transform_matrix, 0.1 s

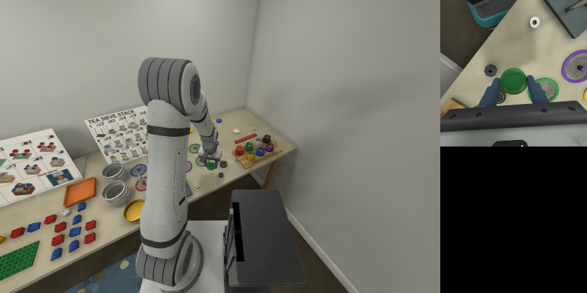R -30 -421 87, 1 0 -100, 97 -22 1, 48. Base. Head -90 46. Camera -77 70 738, -1 -70 -72, -100 1 0
matrix: 0.225 0.974 0.007 -0.030 0.974 -0.225 0.003 -0.421 0.004 0.006 -1.000 0.087; gripper: 0.048
base: 0.000 0.000 0.000
head: -1.579 0.799

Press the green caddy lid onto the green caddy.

matrix: 0.224 0.974 0.003 -0.074 0.974 -0.224 0.004 -0.456 0.004 0.003 -1.000 0.096; gripper: 0.038
head: -1.577 0.799
